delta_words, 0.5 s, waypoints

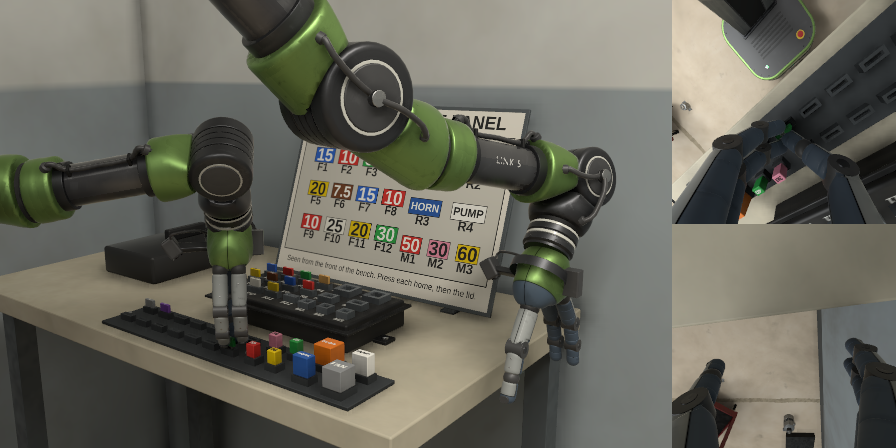R 239 371 844, 0 100 0, 66 0 75, 126, tips 0 -75 146, 12 74 147, -12 74 147. L -136 343 907, 1 99 -12, -6 12 99, 0, tips 0 6 145, 12 -7 147, -12 -2 145. Base. Camera 376, 0 22 98, 100 1 0

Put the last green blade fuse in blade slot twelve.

R right 0 L right 33 up 56 away 49 tipnear 2 ccw 2 tipleft 1t500476485i500524487m500518490 B500500500
